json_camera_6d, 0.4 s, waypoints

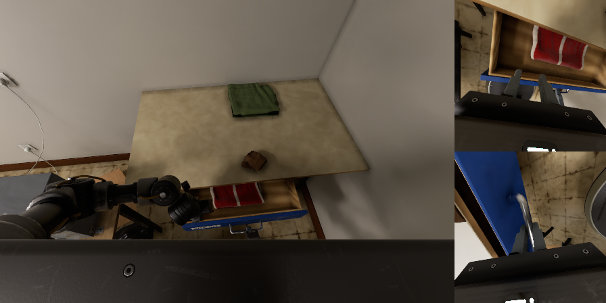R 96 355 836, -8 -21 97, 8 97 22, 12. L -92 229 757, 17 28 95, 97 -20 -12, 36. Base. Head 0 58. Camera 1626, 0 -53 -85
{"right": {"position": [0.096, 0.355, 0.836], "rotation": [0.993, -0.100, 0.059, 0.085, 0.972, 0.220], "gripper": 0.012}, "left": {"position": [-0.092, 0.229, 0.757], "rotation": [-0.159, -0.939, 0.304, 0.972, -0.203, -0.119], "gripper": 0.036}, "base": [0.000, 0.000, 0.000], "head": [-0.001, 1.014]}

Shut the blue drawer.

{"right": {"position": [0.083, 0.256, 0.898], "rotation": [0.993, -0.098, 0.061, 0.082, 0.970, 0.227], "gripper": 0.000}, "left": {"position": [-0.092, 0.228, 0.758], "rotation": [-0.159, -0.939, 0.306, 0.972, -0.203, -0.119], "gripper": 0.036}, "base": [0.000, 0.000, 0.000], "head": [0.001, 1.013]}
